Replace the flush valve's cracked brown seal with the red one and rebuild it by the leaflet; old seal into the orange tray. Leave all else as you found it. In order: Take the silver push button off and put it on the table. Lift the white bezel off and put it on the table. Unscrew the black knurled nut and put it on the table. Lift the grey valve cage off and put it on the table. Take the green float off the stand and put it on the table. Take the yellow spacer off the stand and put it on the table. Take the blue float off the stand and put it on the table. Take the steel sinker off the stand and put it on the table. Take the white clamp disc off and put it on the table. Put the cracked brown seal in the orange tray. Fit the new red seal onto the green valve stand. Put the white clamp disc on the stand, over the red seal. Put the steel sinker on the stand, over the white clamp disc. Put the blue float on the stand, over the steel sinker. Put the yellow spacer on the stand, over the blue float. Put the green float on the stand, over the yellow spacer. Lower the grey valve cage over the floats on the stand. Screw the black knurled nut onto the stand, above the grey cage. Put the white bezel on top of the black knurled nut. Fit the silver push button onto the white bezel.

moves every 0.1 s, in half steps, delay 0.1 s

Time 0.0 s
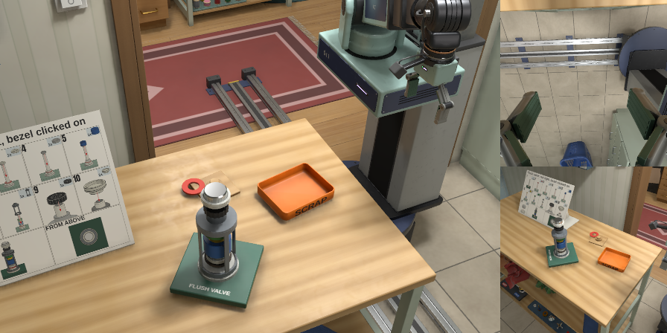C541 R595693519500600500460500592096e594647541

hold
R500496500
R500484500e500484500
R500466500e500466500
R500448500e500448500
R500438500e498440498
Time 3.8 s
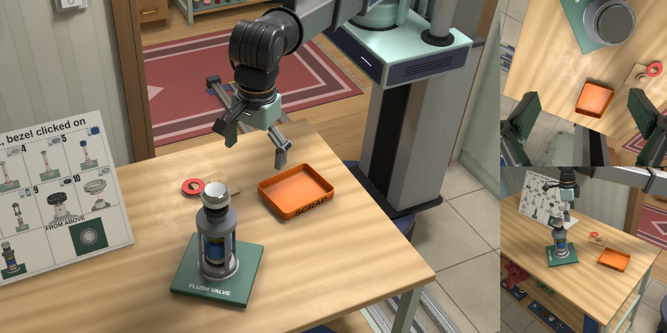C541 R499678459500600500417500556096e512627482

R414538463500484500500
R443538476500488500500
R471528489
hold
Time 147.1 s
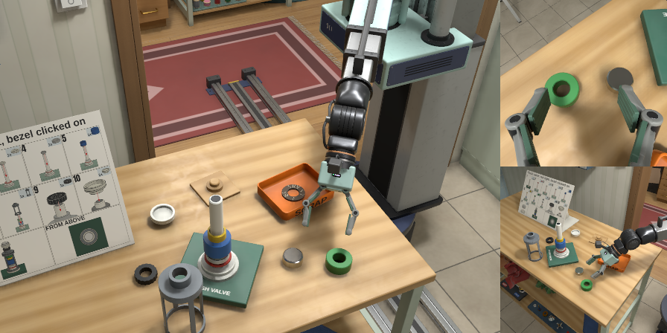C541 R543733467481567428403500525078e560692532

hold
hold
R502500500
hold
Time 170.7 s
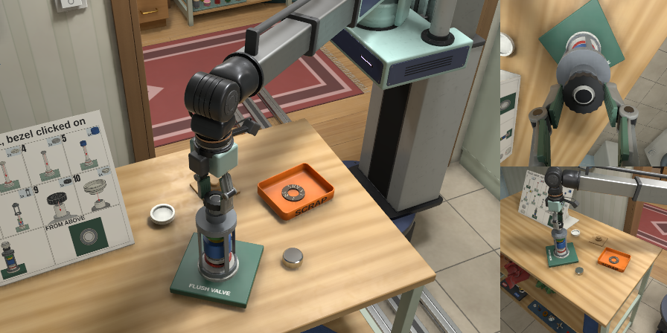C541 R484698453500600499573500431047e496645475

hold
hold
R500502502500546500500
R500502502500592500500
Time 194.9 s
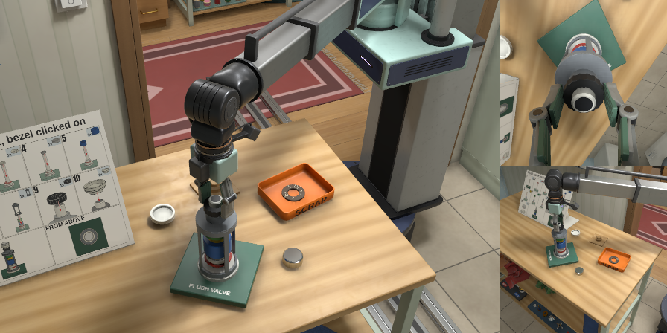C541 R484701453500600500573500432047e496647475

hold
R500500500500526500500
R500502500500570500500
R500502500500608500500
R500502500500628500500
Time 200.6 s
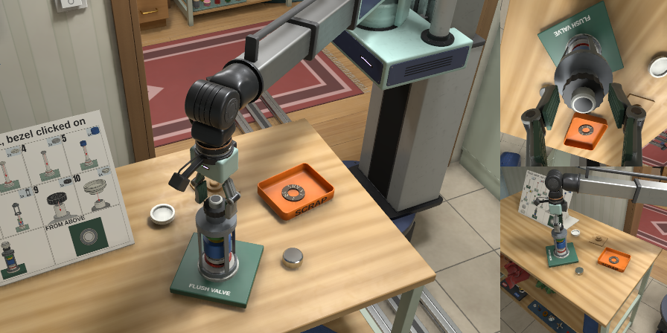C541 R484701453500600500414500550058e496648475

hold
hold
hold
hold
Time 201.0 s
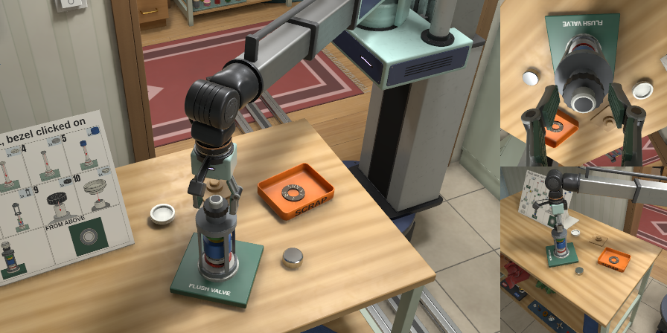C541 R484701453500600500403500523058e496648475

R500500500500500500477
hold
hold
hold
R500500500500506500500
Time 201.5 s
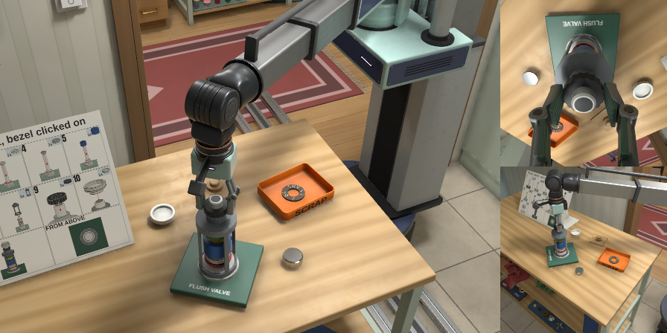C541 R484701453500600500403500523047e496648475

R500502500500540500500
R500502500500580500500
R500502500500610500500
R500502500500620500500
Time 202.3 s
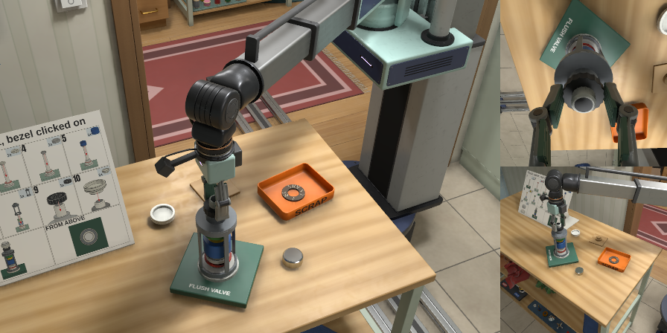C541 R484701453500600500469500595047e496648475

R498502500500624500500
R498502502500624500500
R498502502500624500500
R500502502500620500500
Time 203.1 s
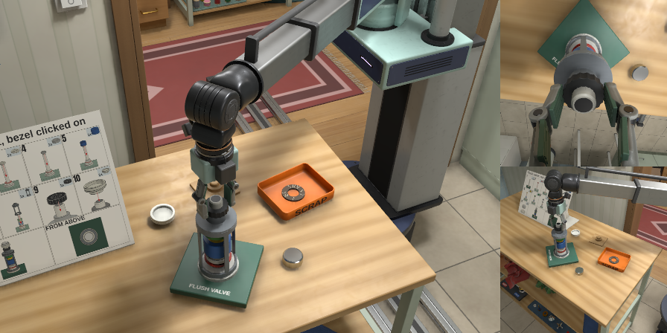C541 R484701453500600500586500552047e496648474

R500502502500528500500
hold
hold
hold
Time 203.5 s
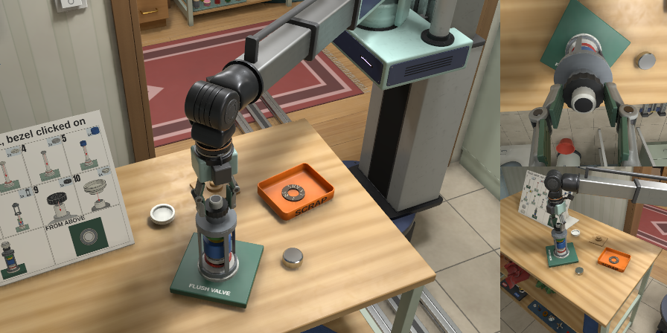C541 R484701453500600500593500537047e496648474

hold
R500500502500514500500
R500502502500530500500
R500502502500542500500
R500502502500546500500
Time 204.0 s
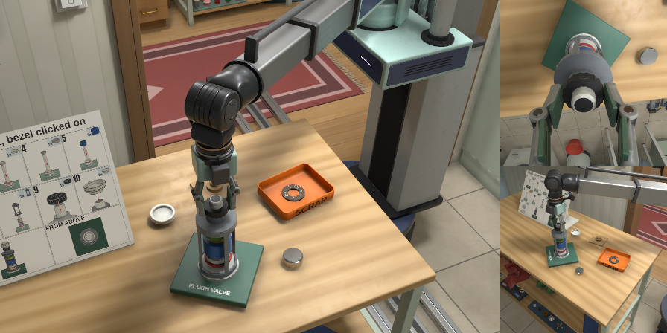C541 R484701453500600500596500527047e496648474

R500502502500546500500
R500502502500548500500
R500502502500548500500
R500502502500548500500
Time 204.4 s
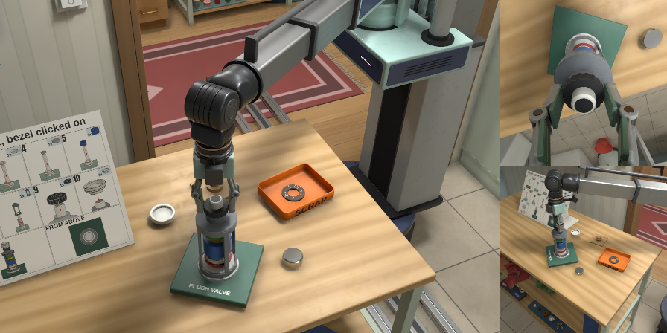C541 R484702453500600500600500500048e496648474

R500500500500534500500
hold
hold
hold
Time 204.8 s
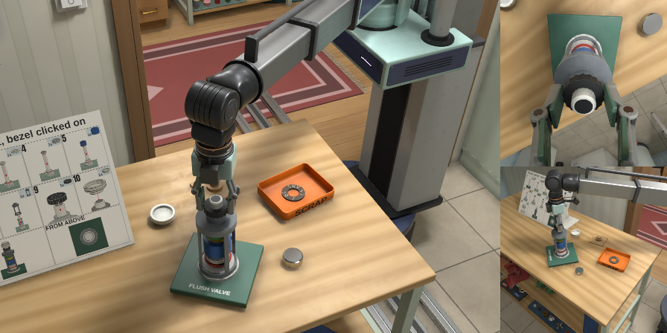C541 R484702453500600500599500483047e496648475

R500500500500502500500
hold
hold
R500500500500502500512
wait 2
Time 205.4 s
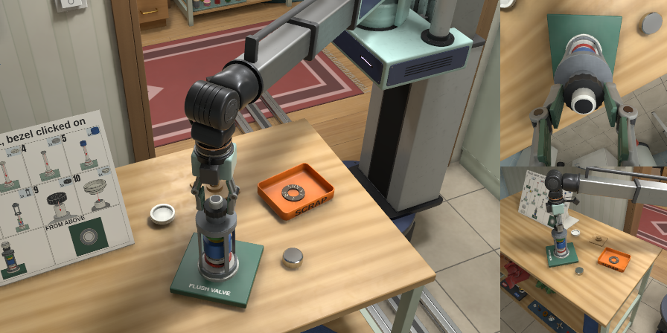C541 R484702453500600500598500482050e496648475

hold
R500502500500478500500
R500502500500442500500
R500500500500408500500
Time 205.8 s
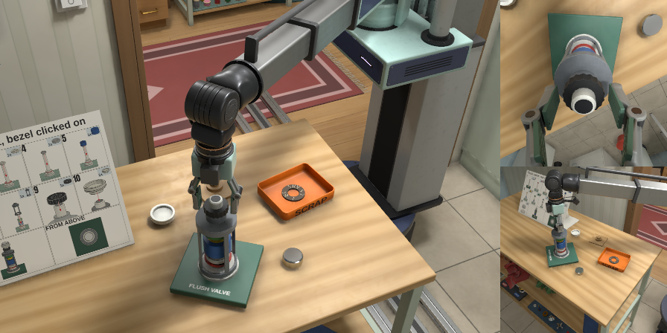C541 R484702453500600500599500489058e496648475

R500500500500392500500
R500500500500386500500
R500500500500384500500
R500500500500384500500
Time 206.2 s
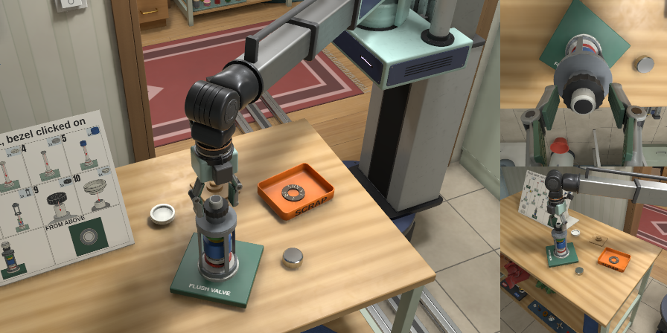C541 R484702453500600500591500542058e496648475

R500500500500384500500
R500500500500384500500
R500500500500384500500
R500500500500384500500
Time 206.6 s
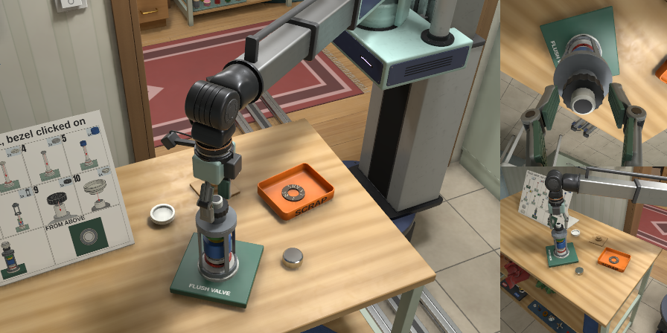C541 R484702453500600500535500594058e496648475

R500500500500384500500
R500500500500404500500
R500500500500440500500
hold
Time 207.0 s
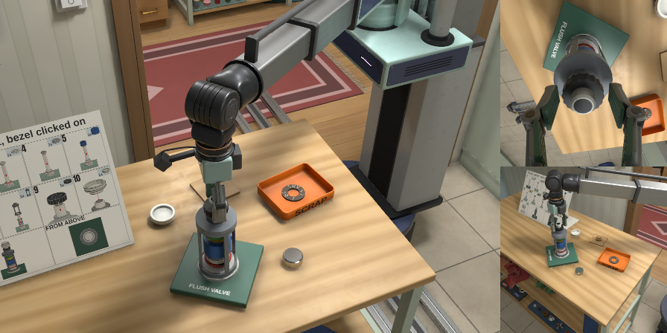C541 R484702453500600500472500596058e496648475

hold
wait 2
R500500500500500500477
hold
hold
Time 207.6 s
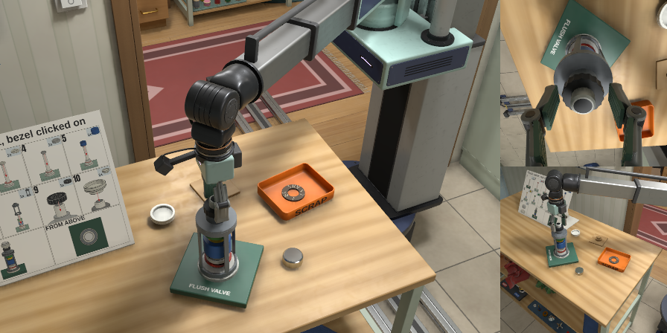C541 R484702453500600500466500594058e496648475

hold
hold
hold
R500500500502504500500
R500500500502516500500
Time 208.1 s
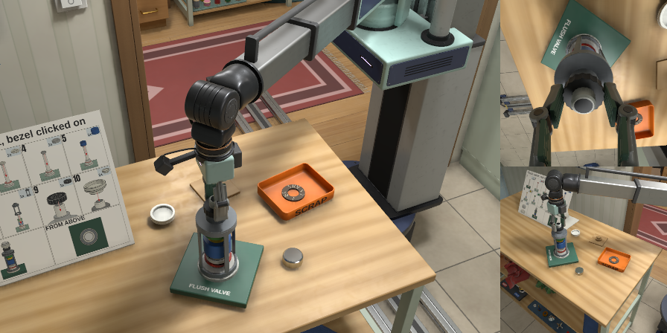C541 R484702453500600499466500594046e496648475

R500500500500532500500
R500500500500542500500
R500500500500546500500
R500500500500550500500
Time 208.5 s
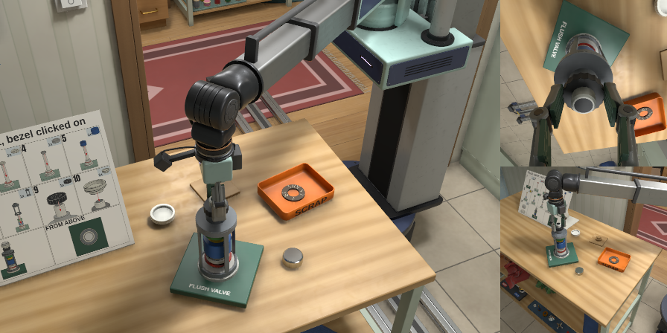C541 R484702453500600500481500598046e496648475

R500500500500494500500
hold
hold
hold
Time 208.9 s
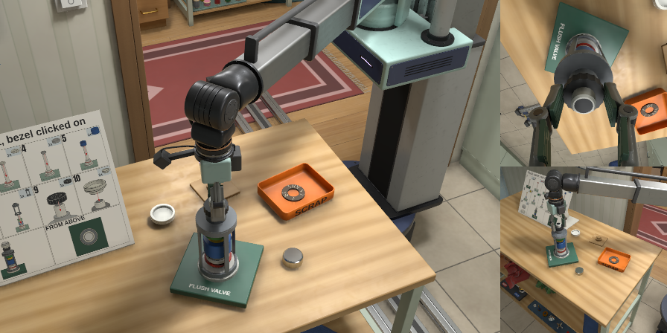C541 R484702453500600500484500599046e496648474

hold
R500500500500510500500
R500500500500520500500
R500500500500522500500
hold
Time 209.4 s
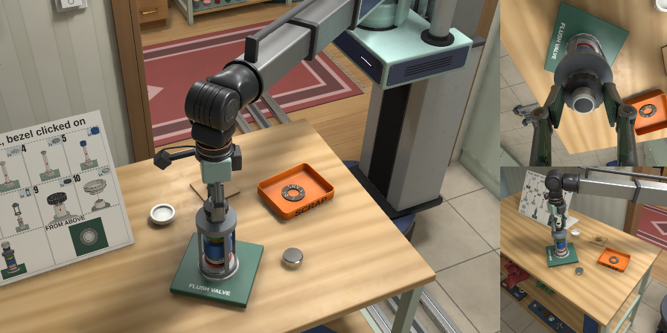C541 R484702453500600500485500599046e496648474

hold
hold
R500500500500506500520
hold
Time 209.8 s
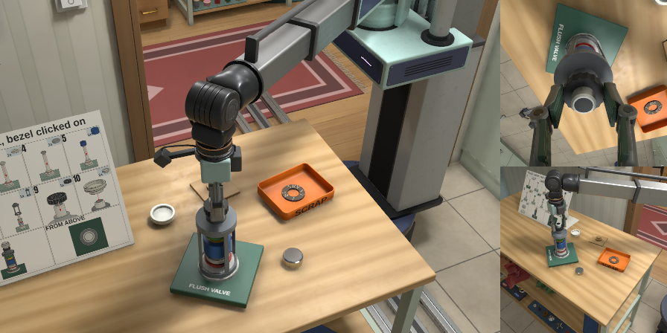C541 R484702453500600500490500600046e496648474

R500500500500504500500
hold
R500496500
R500478500
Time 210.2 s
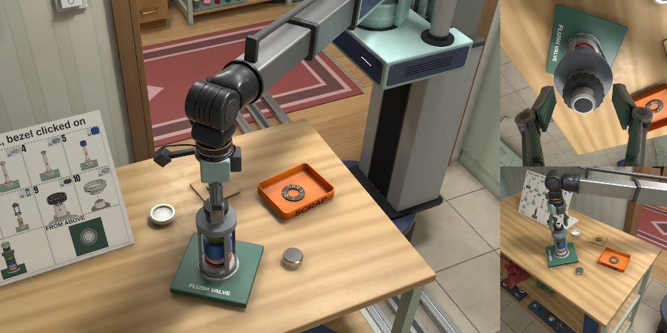C541 R484702453500600500492500600066e496648474

R499456504500500500512
R497436519500496500500
R492432542500490500500
R483454574500480500500
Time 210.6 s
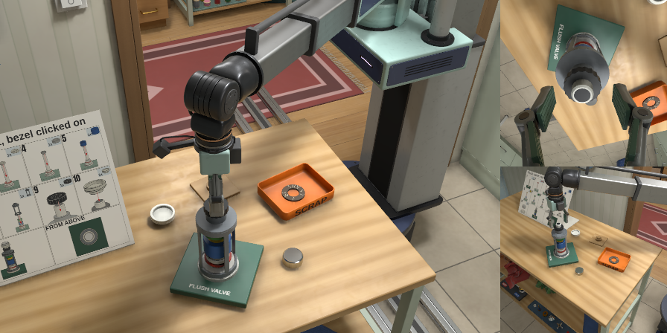C541 R484697453500600500492500600067e496642475

R474484601500472500500
R462520613500466500500
R453546609500464500500
R444572592500462500500
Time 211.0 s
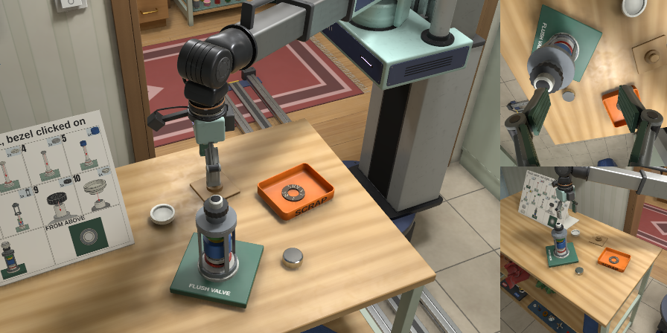C541 R480691469500600500477500597078e493639490

R441588576502462500500
R438600559502464500500
R438608546500464500500
R435612535500464500500
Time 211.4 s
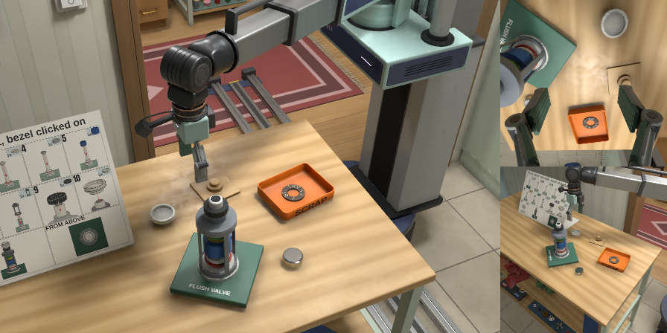C541 R470705483500600500456500590078e484651503

R437612530500464502500
R440610526500464502500
R444604525500466502500
R453586521500472500500
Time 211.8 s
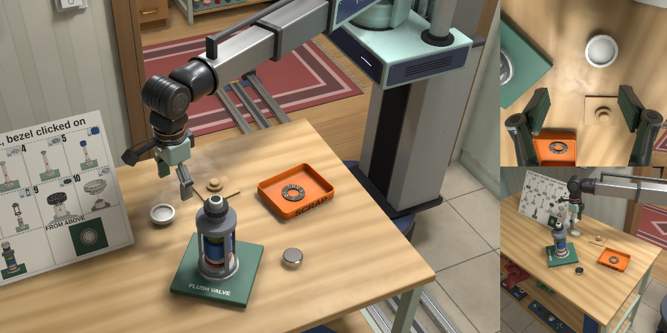C541 R459724488500600500437500578078e475668508

R466564515500480500500
R479536510500488500500
hold
hold
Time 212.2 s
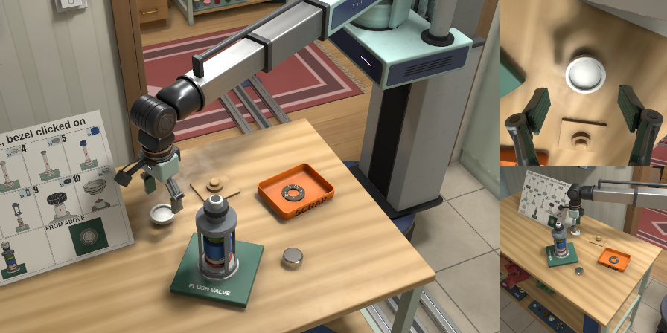C541 R452736491500600500428500569078e468679510

hold
R500520498
R497540494
R497554494
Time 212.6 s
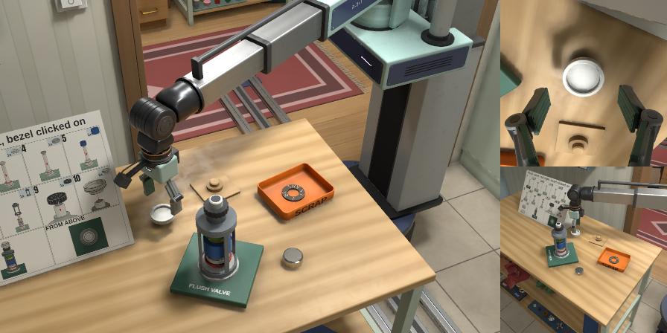C541 R452739492500600500427500568078e468680510

R497550494
R498534498
hold
R500506500
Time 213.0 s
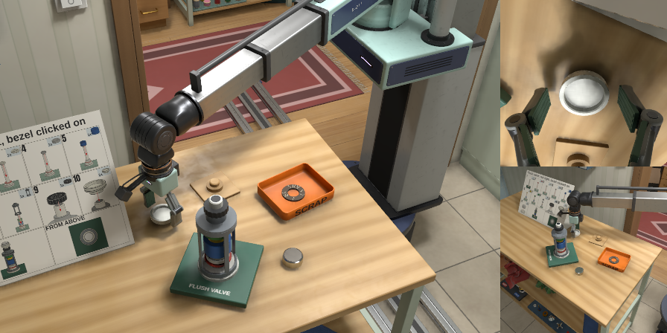C541 R451747491500600500427500568078e467688509

hold
R500502500500500500468
R500500500
hold
hold
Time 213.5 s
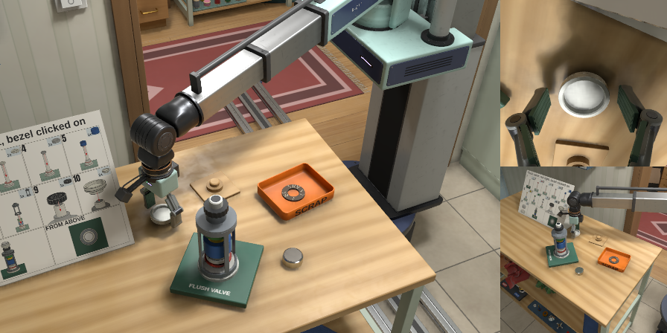C541 R451747491500600500427500568073e467688509

hold
hold
R500488500
R500466500
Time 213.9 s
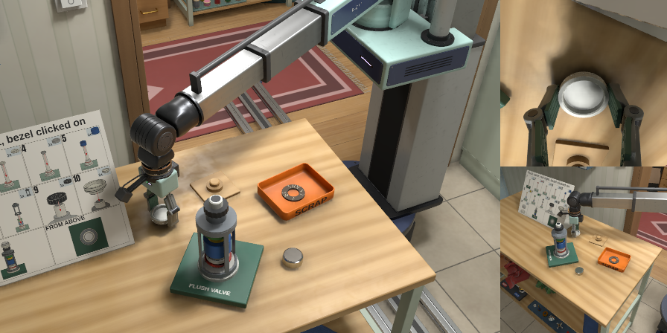C541 R451747491500600500427500568055e467688509

R509436496500498500500
R526408489500496500500
R541392482500492500500
R553382480500490500500
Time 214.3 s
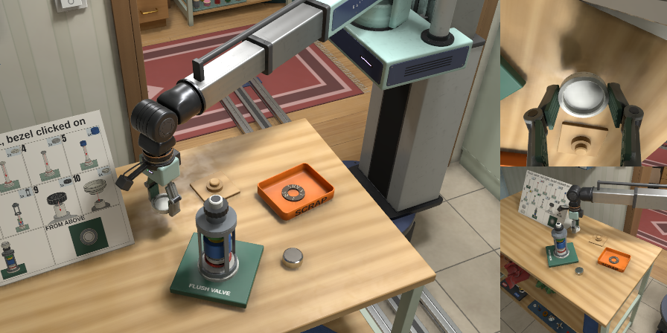C541 R453735490500600500426500567055e469680509

R557380477500488500500
R561380476500488500500
R562382472500488500500
R562382470500488500500
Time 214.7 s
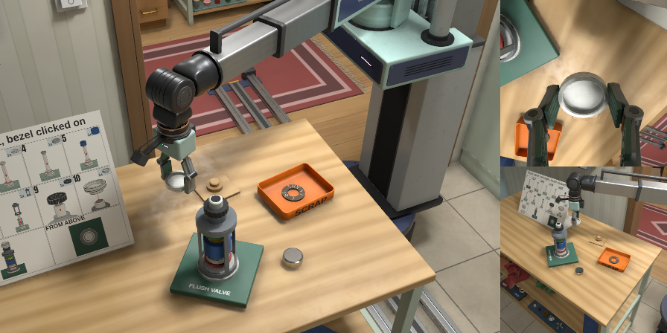C541 R463715486500600500421500561055e478662506

R562386460500488500500
R561392448500488500500
R560406428500488498500
R554424408500488498500
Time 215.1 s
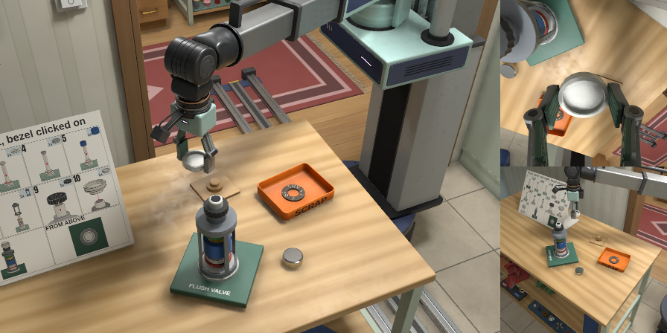C541 R474695478499600500417499556055e487644500

R547450393500488498500
R537480385500490500500
R525506398500492500500
R517528426500494500500
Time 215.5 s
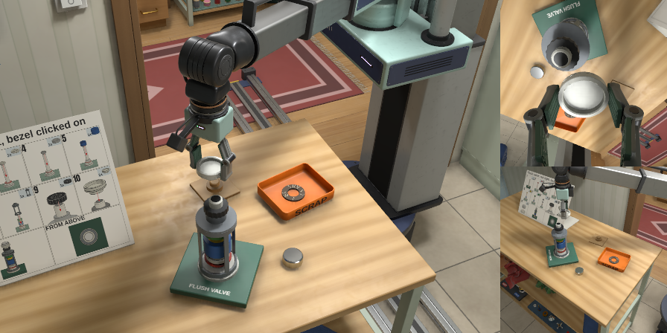C541 R482687460500600500413500550055e494635484

R508532458
R505522481
hold
hold
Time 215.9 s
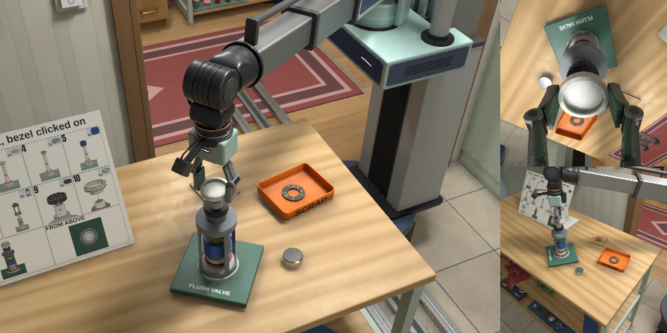C541 R484691453500600500412500548055e496639474

hold
R500508500
R500514500
R500520500
R500520500
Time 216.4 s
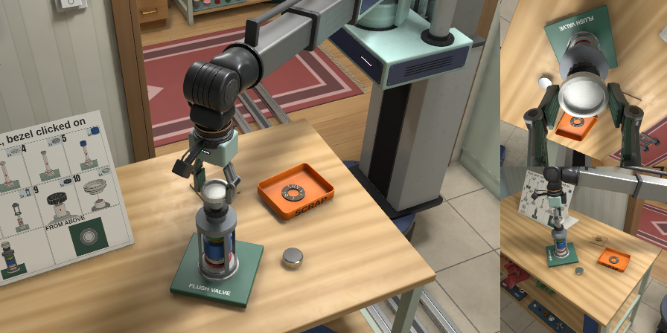C541 R484693453500600500412500548055e496640474

R500518500
R500516500
R500514500
R500514500
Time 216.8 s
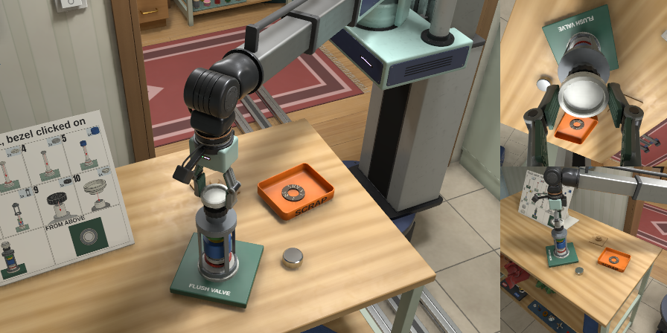C541 R484696453500600500412500548055e496643474

R500516500
hold
R500516500
hold
hold
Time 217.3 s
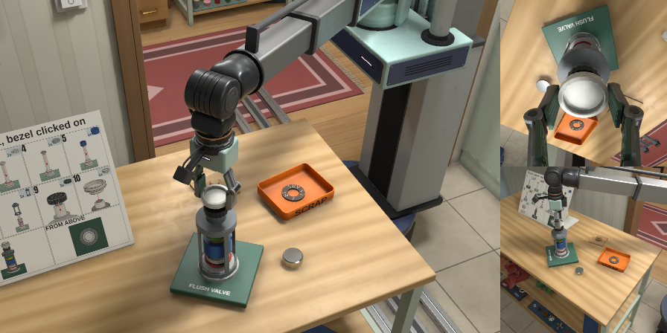C541 R484696453499600500412500548055e496643474

R500508500
R500502500500500500519
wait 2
R500500500
hold
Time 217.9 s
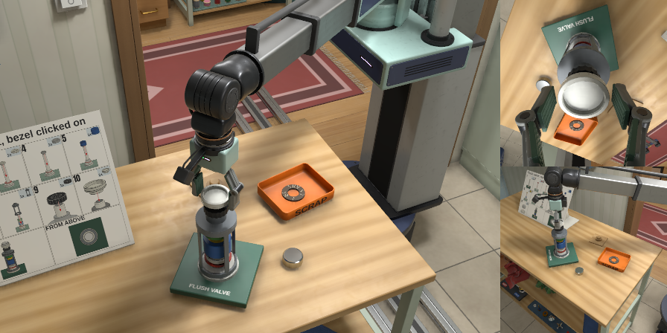C541 R484696453499600500412500548073e496643475

hold
R500496500
R500476500
R507454503
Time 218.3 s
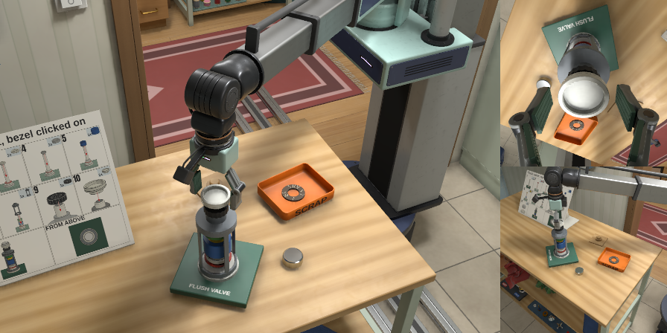C541 R484696453499600500412500548074e496643475

R533444512500498500500
R566452524500496500500
R596482535500494500500
R611516540500492500500
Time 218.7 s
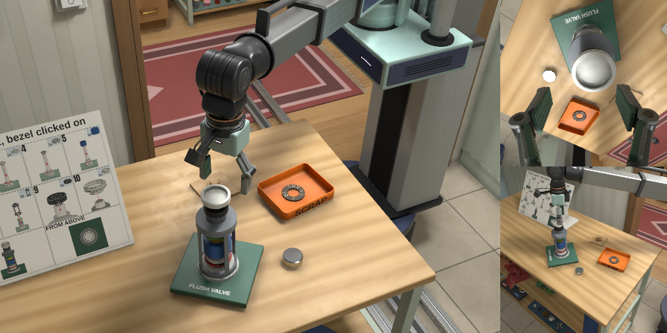C541 R491687455499600500412500547074e500636476

R612554534500492498500
R601582526500492498492
R582606513500492500500
R566620506500492500500
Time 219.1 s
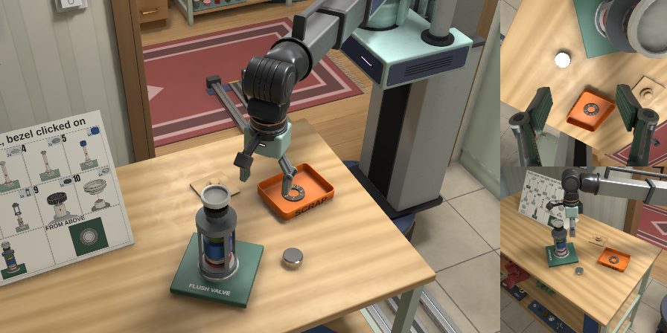C541 R509697461500600500410500543072e517642483

R553628500500490500500
R542632496500490500500
R537630493500490500500
R533624492500492500500
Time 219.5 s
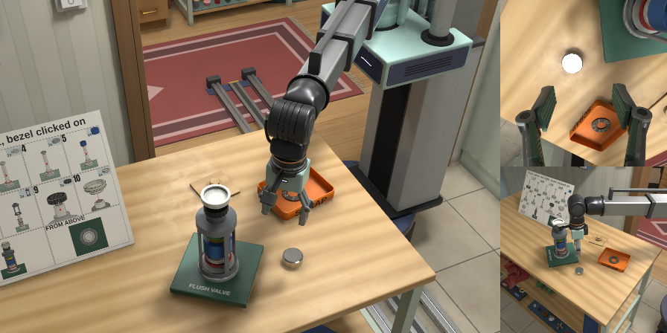C541 R518719461499600500407500537066e527661485

R528602495500494498500
R520576496
R512544498
R506520499500498500500
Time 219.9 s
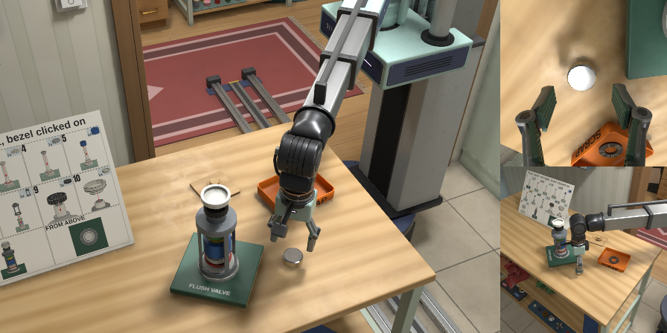C541 R523736460500600500406500534066e531678484

hold
hold
hold
R500516500
R500532502
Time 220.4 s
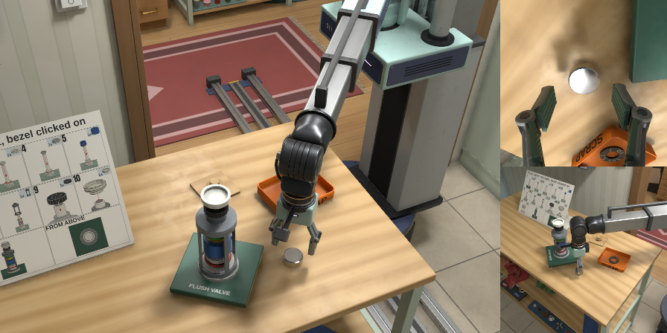C541 R523738460500600500406500534066e532680484

R500544502
R500540502
R500528500
R500516500
